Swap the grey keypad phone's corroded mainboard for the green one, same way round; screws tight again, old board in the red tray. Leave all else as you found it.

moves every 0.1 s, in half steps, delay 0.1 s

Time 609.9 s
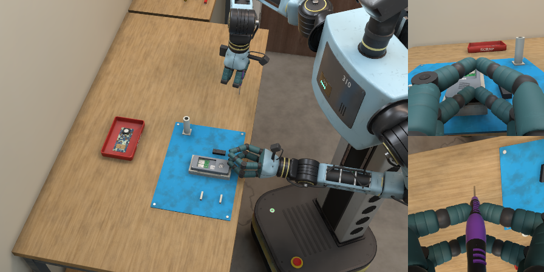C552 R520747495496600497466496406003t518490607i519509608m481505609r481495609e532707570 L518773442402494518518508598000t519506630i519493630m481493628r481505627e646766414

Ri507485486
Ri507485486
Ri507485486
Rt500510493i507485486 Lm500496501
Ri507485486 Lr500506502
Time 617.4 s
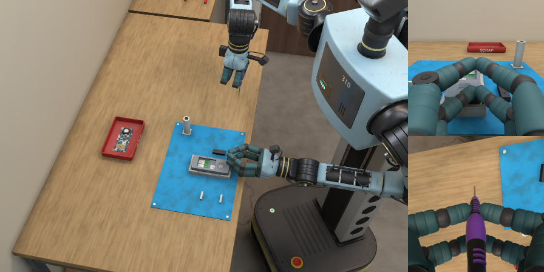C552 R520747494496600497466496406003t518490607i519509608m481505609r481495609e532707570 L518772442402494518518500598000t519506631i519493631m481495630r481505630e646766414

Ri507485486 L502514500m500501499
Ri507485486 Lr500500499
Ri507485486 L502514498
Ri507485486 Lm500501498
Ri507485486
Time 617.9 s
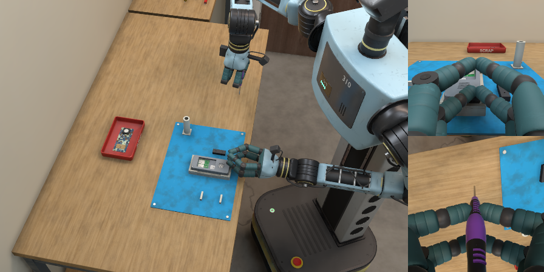C552 R520747495496600497466496406003t518490607i519509608m481505609r481495609e532707570 L518772442402494518518500598000t519506631i519493631m481494630r481506630e645766414

Ri507485486
Ri507485486 Lm500500499r500500499
Ri507485486
Ri507485486 L502514498
Ri507485486 Lr500499500
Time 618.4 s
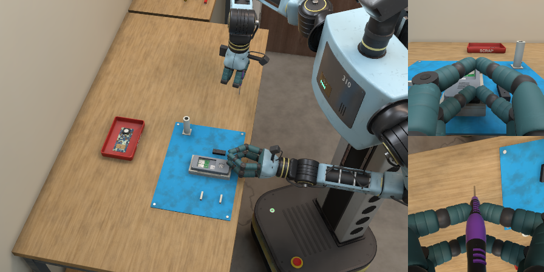C552 R520747495496600497466496406003t518490607i519509608m481505609r481495609e532707570 L518772442402493518518500598000t519506631i519493631m481493629r481507629e645766414

Ri507485486 Lm500501500
Ri507485486 L502512498
Ri507485486 L502510498
Ri507485486 L502506498m500502499r500498499
Ri507485486 L502504496i500503498
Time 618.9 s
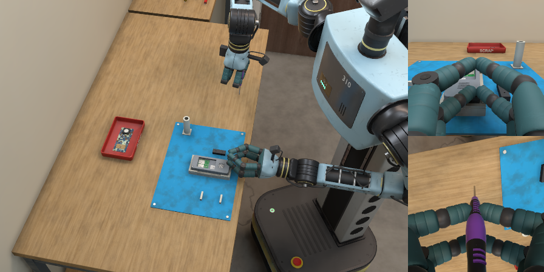C552 R520747495496600497466496406003t518490607i519509608m481505609r481495609e532707570 L518772442402494518518500598000t519506631i519493631m481493630r481507630e646766414

Ri507485486 L502502496
Ri507485486 L502500498
Ri507485486 L502498498
Ri507485486 Lr500499500
Ri507485486 L502498498
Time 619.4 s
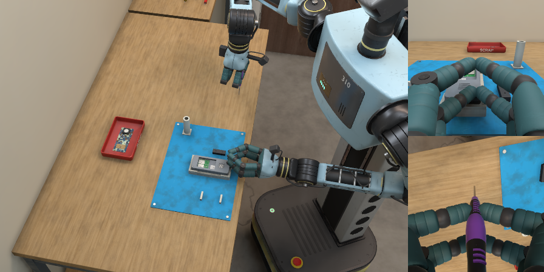C552 R520747494496600497466496406003t518490607i519509608m481505609r481495609e532707570 L518772442402495518518500598000t519506631i519493631m481494629r481506629e646766414

Ri507485486 Lm500500499
Ri507485486 L502496498
Ri507485486
Ri507485486 L504496500m500500501r500500499
Ri507485486 Lm500499501r500501500
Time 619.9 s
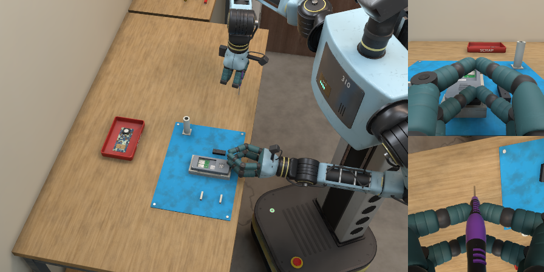C552 R520747494496600497466496406003t518490607i519509608m481505609r481495609e532707570 L518772442402495518518500598000t519506631i519493631m481494629r481506629e646766414

Ri507485486 L502498500
Ri507485486
Ri507485486
Ri507485486 Lr500499500
Ri507485486
Ri507485486 Lt500501499i500502499m500499500r500501500
Ri507485486 Lt500505500i500497500m500496501r500504501
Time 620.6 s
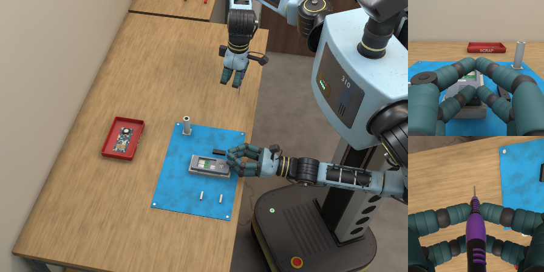C552 R520747494496600497466496406003t518490607i519509608m481505609r481495609e532707570 L518771442402495518518500598000t519506631i519493631m481493630r481508630e646766414

Ri507485486 Lt500507500i500494500m500493501r500506501
Ri507485486 Lm500495501
Ri507485486 Li500497501r500502501
Ri507485486 Lt500500501m500500501
Ri507485486 Lt500499500i500501500m500501500
Ri507485486 Lt500499500i500501500m500501500r500499500
Ri507485485 Lt500499500i500501500m500501500
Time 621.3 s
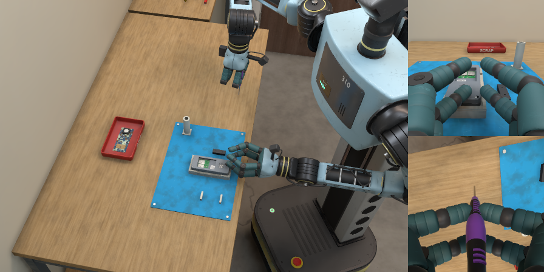C552 R520747494496600497466496406003t518490607i519509608m481505609r481495609e532707570 L518771442402495518518500598008t519512631i519488631m481488631r481512631e646766414

Ri507485485 L502502500i500501500r500499500
Ri507485486 L502504500m500501500r500499500
Ri507485486 L502506500
Ri507485486 L502506498t500499500i500501500m500501500r500499500
Ri507485485 L502508498
Ri507485485 L502508498m500502500
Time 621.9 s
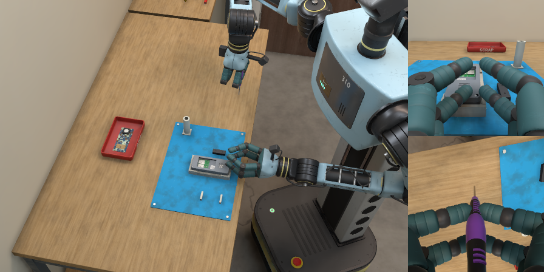C552 R520747494496600497466496406003t518490607i519509608m481505609r481495609e532707570 L518772442402495518518500598005t519511631i519489631m481489631r481511631e646766414

Ri507485486 L502508498
Ri508485486 L502508500
Ri508485486 Lr500499500
Ri508485485 L502508500
Ri508485485
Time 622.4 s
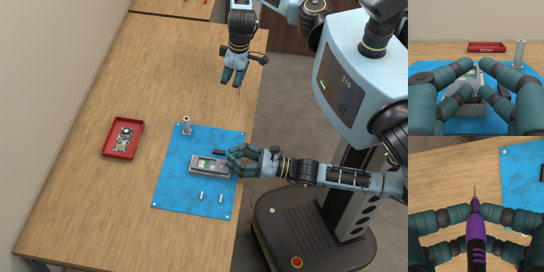C552 R520747494496600497466496406003t518490607i519509608m481505609r481495609e532707570 L518772442402494518518501598005t519511631i519489631m481489632r481511631e646766414

Ri508485486
Ri508485486 Lm500502499r500499500
Ri508485486
Ri508485485
Ri508485485 Lt500495500i500505500m500507499
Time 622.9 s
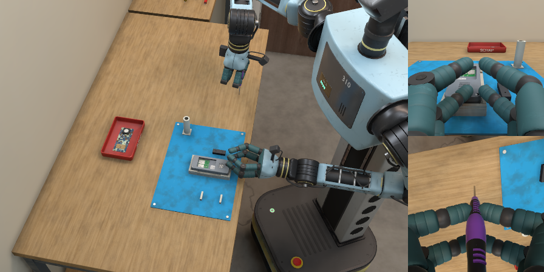C552 R520747494496600497466496406003t518490607i519509608m481505609r481495609e532707570 L518772442402494518518501598005t519511631i519489631m481489631r481511631e646766414

Ri508485486 Lm500506500
Ri508485486 Lt500495500i500505500
Ri508485486 Lt500498499i500504498m500506497r500494498
Ri508485485 Lt500490494i500516491m500519489r500482491
Ri508485485 L500508500t500497498i500506497m500508496r500492497
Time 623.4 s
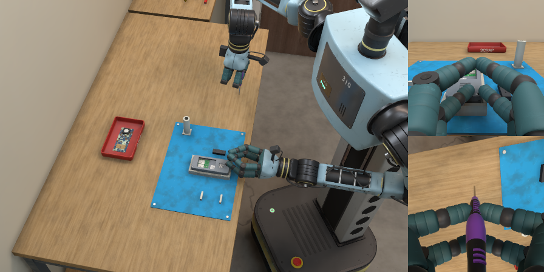C552 R520747494496600497466496406003t518490607i519509608m481505609r481495609e532707570 L518772442402494518518501598000t519506631i519494631m481492631r481509631e646766414

Ri508485486 Li500504498
Ri508485486 Lm500503499
Ri508485486 Lm500503499r500498499
Ri508485485 Li500504498
Ri508485485 Lr500498499
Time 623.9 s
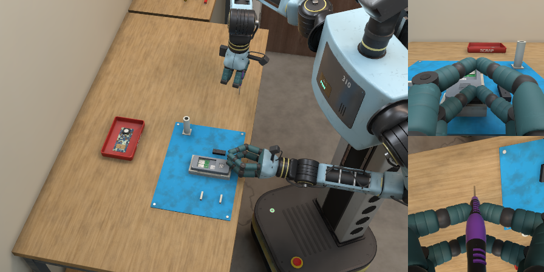C552 R520747494496600497466496406003t518490607i519509608m481505609r481495609e532707570 L518772442402494518518500598000t519506631i519493631m481494630r481507630e645766414

Ri508485486 Lt500498499m500503498
Ri508485486
Ri508485485 Lm500502498r500499499
Ri508485485 Li500503499m500502499
Ri508485486
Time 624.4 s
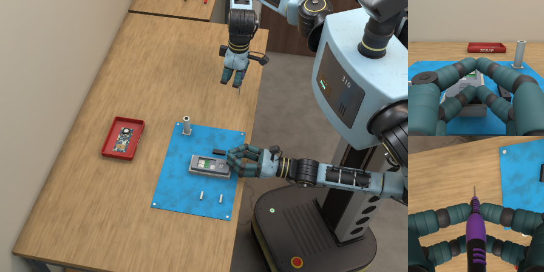C552 R520747494496600497466496406003t518490607i519509608m481505609r481495609e532707570 L518772442402494518518500598000t519506631i519494630m481494630r481507630e645766414

Ri508485486
Ri508485485
Ri508485485 Lm500502499
Ri508485485
Ri508485486
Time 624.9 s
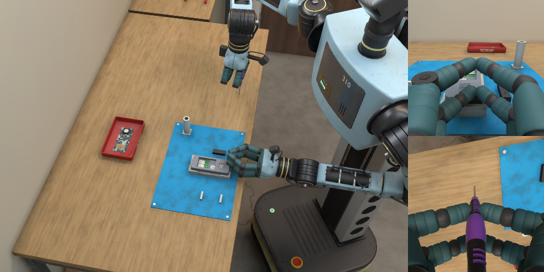C552 R520747494496600497466496406003t518490607i519509608m481505609r481495609e532707570 L518772442402494518518500598000t519506631i519493631m481494630r481507629e645766414

Ri508485486
Ri508485485
Ri508485485
Ri508485485
Ri508485486
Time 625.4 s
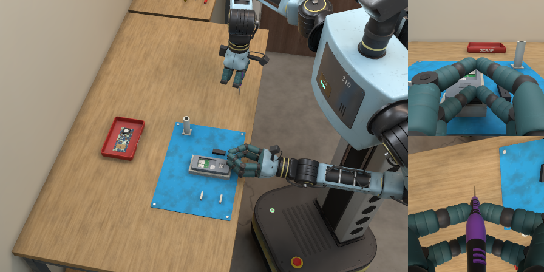C552 R520747494496600497466496406003t518490607i519509608m481505609r481495609e532707570 L518772442402494518518500598000t519506631i519493631m481494630r481507629e645766414

Ri508485486
Ri508485485 Lr500500499
Ri508485485 Lm500501499
Ri508485485
Ri508485486 Lr500499500
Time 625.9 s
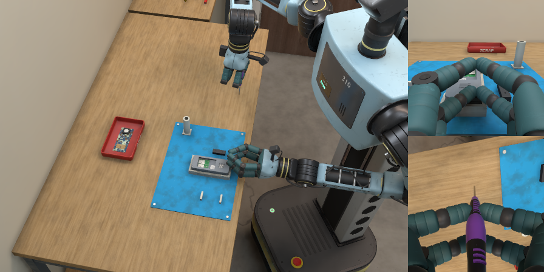C552 R520747494496600497466496406003t518490607i519509608m481505609r481495609e532707570 L518772442402494518518500598000t519506631i519493631m481494630r481507629e645766414

Ri508485486
Ri508485485 Lm500502499
Ri508485485
Ri508485485
Ri508485486
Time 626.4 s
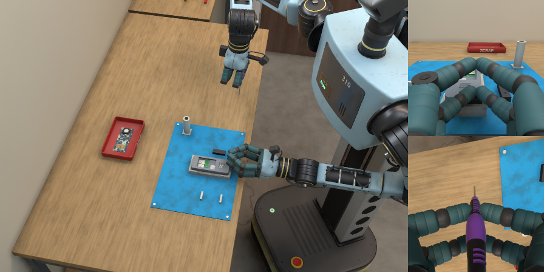C552 R520747494496600497466496406003t518490607i519509608m481505609r481495609e532707570 L518772442402494518518500598000t519506631i519493631m481494630r481507629e645766414

Ri508485486
Ri508485485
Ri508485485
Ri508485485
Ri508485486 L502508500
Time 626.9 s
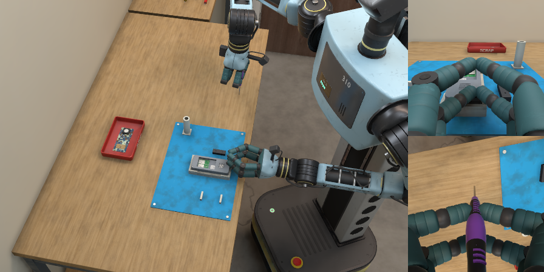C552 R520747494496600497466496406003t518490607i519509608m481505609r481495609e532707570 L518772442402494518518500598000t519506631i519493631m481494630r481507629e645766414

Ri508485486 L502504500
Ri508485485 L502502500
Ri508485485 L502500498
Ri508485485 L502500498
Ri508485485 L502498498
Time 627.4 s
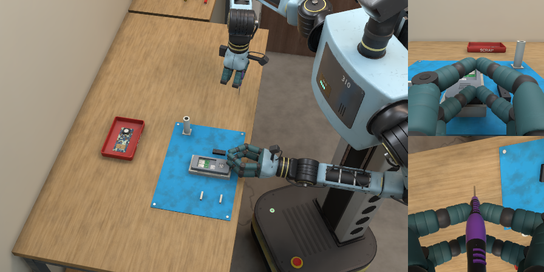C552 R520747494496600497466496406003t518490607i519509608m481505609r481495609e532707570 L518772442402495518518500598000t519506631i519493631m481494630r481507629e646766414

Ri508485486
Ri508485486 L502496500
Ri508485485 Lm500501499
Ri508485485
Ri508485485 L504496498r500501500
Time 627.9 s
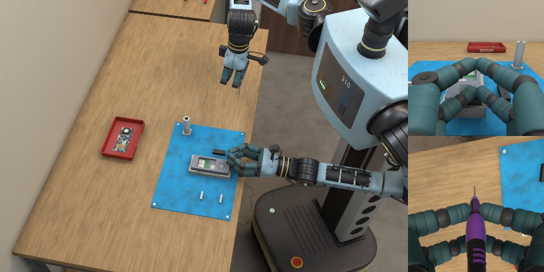C552 R520747494496600497466496406003t518490607i519509608m481505609r481495609e532707570 L518772442402495518518500598000t519506631i519493631m481495629r481507629e646766414

Ri508485485
Ri508485485
Ri508485485 L502498500
Ri508485485 Lm500501500r500498499
Ri508485485
Ri508485485
Ri508485485
Ri508485485 L504498498t500499499i500503499r500499500
Ri508485485 L504490498t500505500i500496500m500495501r500505501
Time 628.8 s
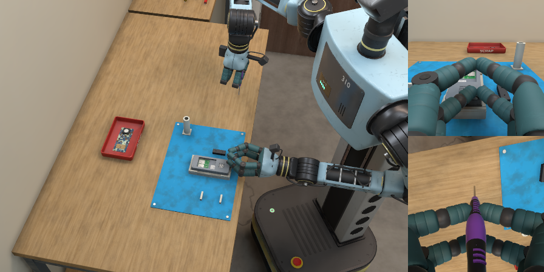C552 R520747494496600497466496406003t518490607i519509608m481505609r481495609e532707570 L518771442402495518518500598000t519506630i519493631m481494630r481508629e646766414

Ri508485485 L507484493500502500500t500515501i500486501m500485502r500514502
Ri508485485 L508482481500510500500t500518501i500481501m500480502r500518502
R504500496500506500500i508485485 L513484465500522500500i500485500
R503502486500522500500i508485485 L515486444500536500500m500491500r500507500
R504504474502544500500i508485485 L520484426500550502500
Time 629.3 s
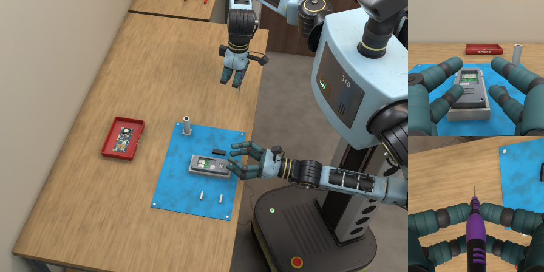C552 R520747494496600497463496407003t518490607i519509608m481505609r481495609e531707569 L520768438404495527527500596033t519525631i519476631m481475632r481525631e646766401

R504508457502570500500i508485485 L522484414500562502500m500499500
R505512445500592500500i508485485 L526484407500570502500e385348199
R506516433500614500500i508485485 L527490401500576500500m500501500r500499500e374310252
R508518427500630500500i508485485 L529496399498578498500t500499500e391320331
R509518421498640502500i508485485 L532500411498574498500
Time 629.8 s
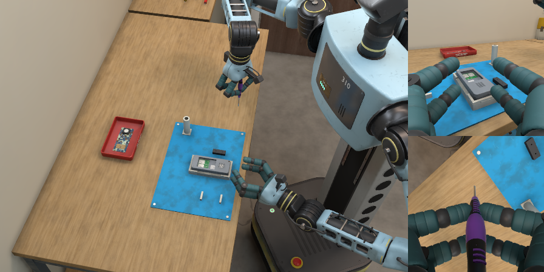C552 R520750483496600501415497447003t518490607i519509608m481505609r481495609e521710558 L525765422427493568568500573035t519525631i519474631m481474632r481525631e626741348

R511518419498644502500i508485485 L532504429498568496500
R511518417498646502500i508485485e453506404 L530506453498556496500i500501500
R511520417498648502500i508485485e460486409 L523508470498544498500
R509520417498648502500i508485485e466484415
R507522419498648502500i508485485e474494414
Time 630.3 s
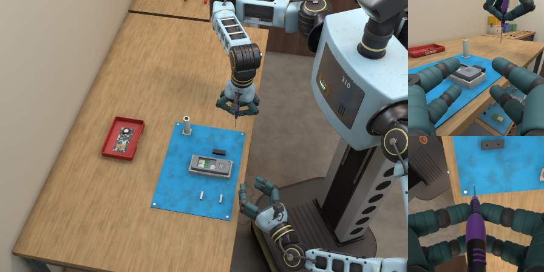C552 R522754466498600504410496544003t518490607i519509608m481505609r481495609e511710539 L530766412455495589589500545033t519525631i519475631m481475632r481525631e618731342

R505524417498640500500i508485485e480504413 L504500502500506500500
R503528415498632500500i508485485
R498532414498622502500i508485485
R496534414498612502500i508485485
R495532426498590502500i508485485
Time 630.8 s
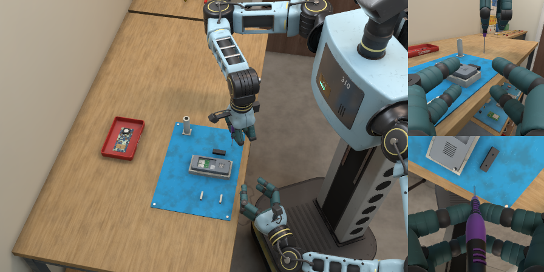C552 R522760449502600505480495598003t518490607i519509608m481505609r481495609e508712521 L531767412457495590590500543033t519525631i519475631m481475632r481525631e617731342

R497526444498568502500i508485485
R499516468498542502500i508485485
Ri508485485
Ri508485485
Ri508485485
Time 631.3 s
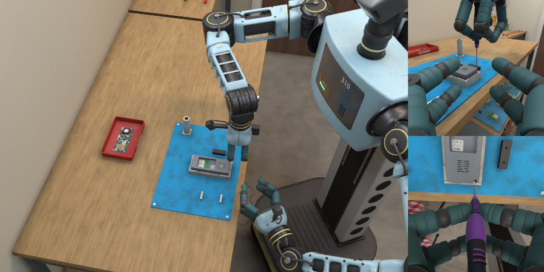C552 R522763441502600504511495599003t518490607i519509608m481505609r481495609e508714515 L531767412457495590590500543033t519525631i519475631m481475632r481525631e617731342

R500500502498500500500i508485485
Ri508485485
Ri508485485
Ri508485485
R500498504i508485485 L501498506
R499498506i508485485
Ri508485485
Ri508485485
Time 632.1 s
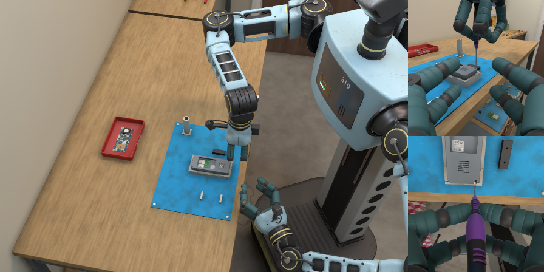C552 R522763442502600504511496599003t518490607i519509608m481505609r481495609e508714515 L531767412457495590590500543033t519525631i519475631m481475632r481525631e617731342

Ri508485485
R502500502i508485485
Ri508485485
R502502502i508485485
R500504502498500498500i508485485
R500508504496500498500i508485485
R500508504i508485485
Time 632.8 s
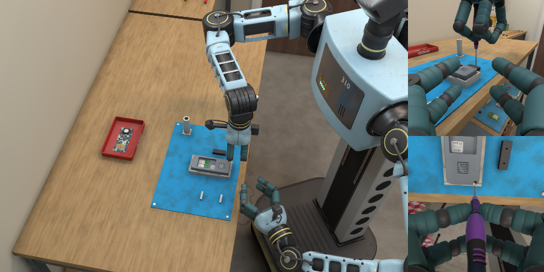C552 R521764442503600503511497599003t518490607i519509608m481505609r481495609e508715516 L531767412457495590590500543033t519525631i519475631m481475632r481525631e617731342

R500508502i508485485
R502506502i508485485
R502504502i508485485
R502504502i508485485
R500504502i508485485
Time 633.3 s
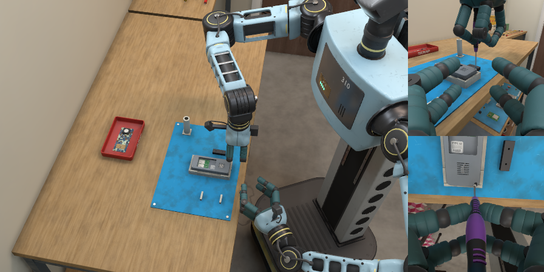C552 R521765442503600502511498599003t518490607i519509608m481505609r481495609e509715516 L531767412457495590590500543033t519525631i519475631m481475632r481525631e617731342

R500504502i508485486
Ri508485486
Ri508485486
Ri508485486
Ri508485486
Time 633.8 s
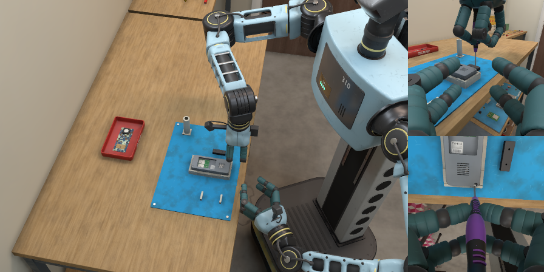C552 R521765442503600502511498599003t518490607i519509608m481505609r481495609e509715516 L531767413457495590590500543033t519525631i519475631m481475632r481525631e617731342

Ri508485486
Ri508485486
Ri508485486
Ri508485486
Ri508485486
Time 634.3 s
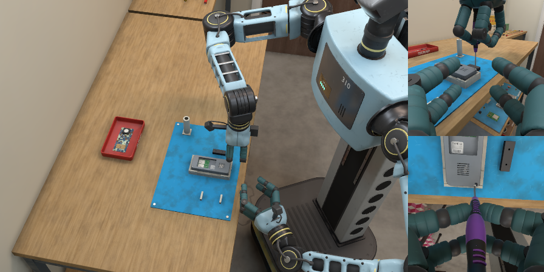C552 R521765442503600502511498599003t518490607i519509608m481505609r481495609e509715516 L531766413457495590590500543033t519525631i519475631m481475632r481525631e617731342

Ri508485486
Ri508485486
Ri508485486
R500502504i508485486
R500498504i508485486
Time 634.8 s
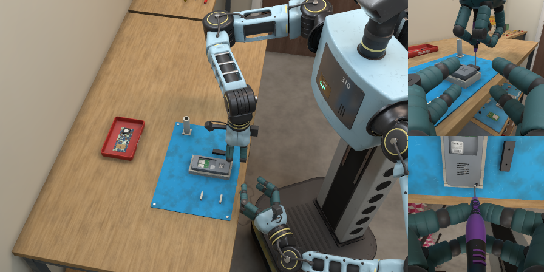C552 R521765442503600502511498599003t518490607i519509608m481505609r481495609e509715516 L531767413457495590590500543033t519525631i519475631m481475632r481525631e617731342

Ri508485486
Ri508485486
Ri508485486
R502502502i508485486
R502504502i508485486
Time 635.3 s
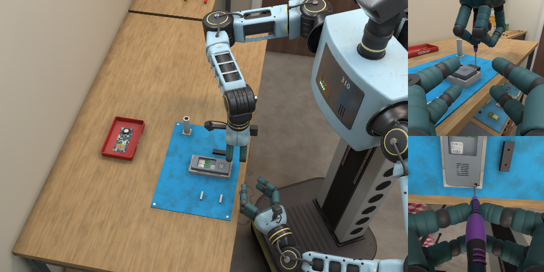C552 R521765442503600502511498599003t518490607i519509608m481505609r481495609e509715517 L531766413457495590590500543033t519525631i519475631m481475632r481525631e617731342

R502506502i508485486
Ri508485486
Ri508485486
Ri508485486
Ri508485486
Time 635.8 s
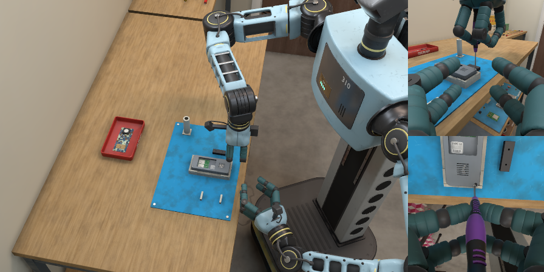C552 R521765442503600502511498599003t518490607i519509608m481505609r481495609e509715517 L531767413457495590590500543033t519525631i519475631m481475632r481525631e617731342

Ri508485486
Ri508485486
Ri508485486
Ri508485486
Ri508485486
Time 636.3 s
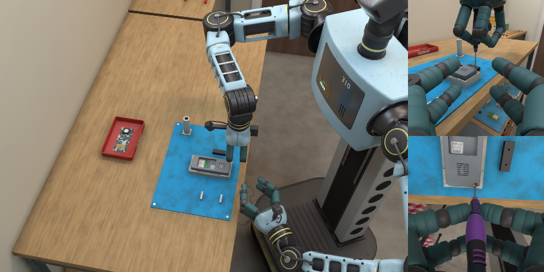C552 R521765442502600502511498599003t518490607i519509608m481505609r481495609e509715517 L531766413457495590590500543033t519525631i519475631m481475632r481525631e617731342

Ri508485486
Ri508485486
Ri508485486
Ri508485486
Ri508485486
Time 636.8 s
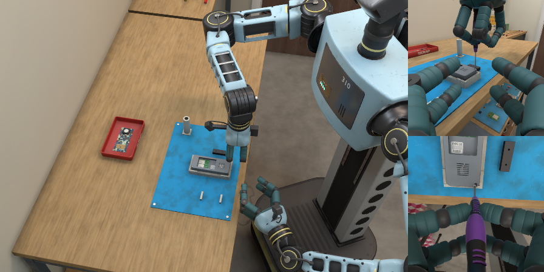C552 R521765442502600502511498599003t518490607i519509608m481505609r481495609e509715517 L531766413457495590590500543033t519525631i519475631m481475632r481525631e617731342

Ri508485486
Ri508485486
Ri508485486
Ri508485486
Ri508485486
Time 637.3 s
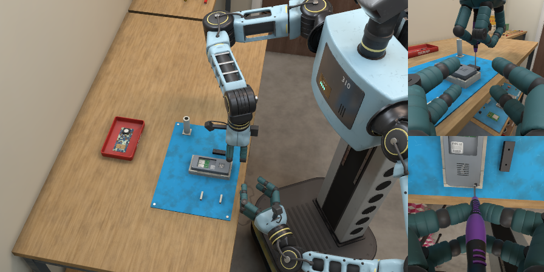C552 R521765442502600502511498599003t518490607i519509608m481505609r481495609e509715517 L531766413457495590590500543033t519525631i519475631m481475632r481525631e617731342

Ri508485486
Ri509485486
Ri509485486
Ri509485486
Ri509485486
